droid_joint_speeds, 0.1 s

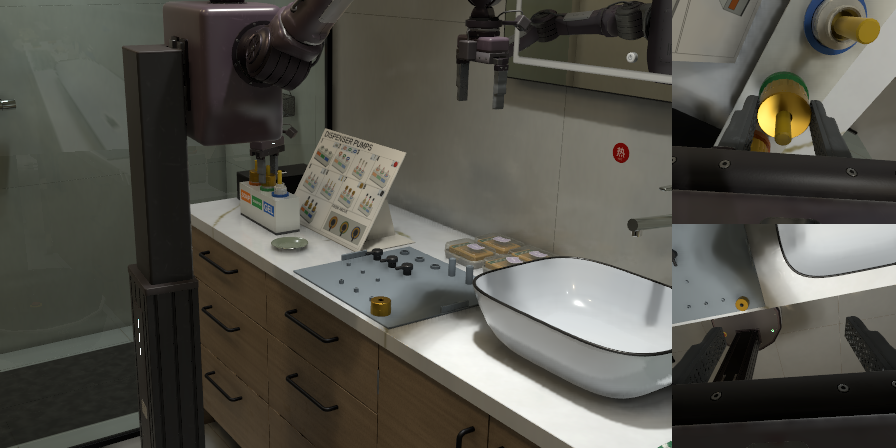R joints -22 139 31 102 -77 43 130, 460 -317 499, 0 0 -100, 0 -100 0, 110. L joints 66 81 -95 67 -62 7 -161, 372 614 143, 0 0 -100, -86 -51 0, 45. Torso joints 885. Base. Camera -519 -1685 746, 42 86 -29, 90 -44 0

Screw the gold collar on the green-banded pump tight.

[0.00, 0.00, 0.00, 0.00, 0.00, 0.00, 0.00, 0.00, 0.01, -0.03, 0.00, -0.03, -0.03, 0.00, -0.02, 0.50, 0.000, 0.000, 0.000, 0.00]
